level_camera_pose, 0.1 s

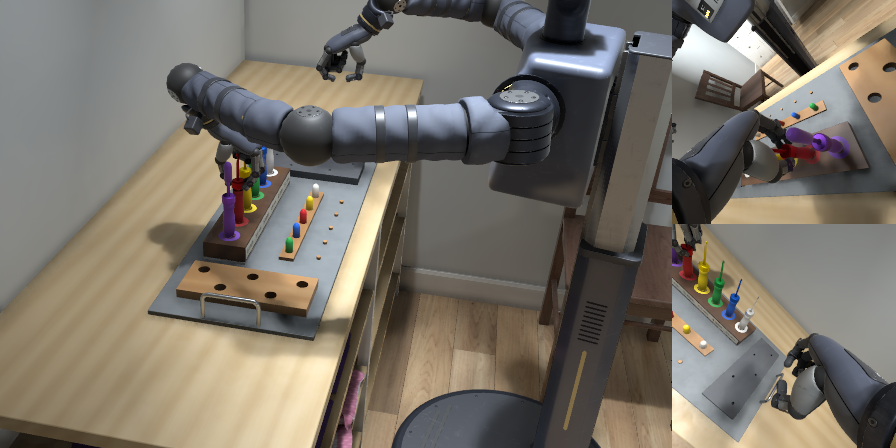R 40 627 1745, 0 100 0, -100 0 -2, 11, tips 17 28 106, 18 66 108, 6 44 74, -10 40 66, -21 39 59. L -159 713 1398, -10 99 13, -99 -9 -9, 17, tips 14 -31 124, 24 -63 125, 6 -63 125, -10 -43 56, -22 -41 51. Base. Camera 854, 2 50 87, 100 -5 0
R510657686500600500400500498011t500500500i500500500m500500500r500500500l500500500 L460678599490599513401491491017t500500500i500500500m500500500r500500500l500500500 B500500500

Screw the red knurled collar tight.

R510657686500600500400500498012t500499500l501500499 L460678599486599508414491450020t501502500i500498500m500498500
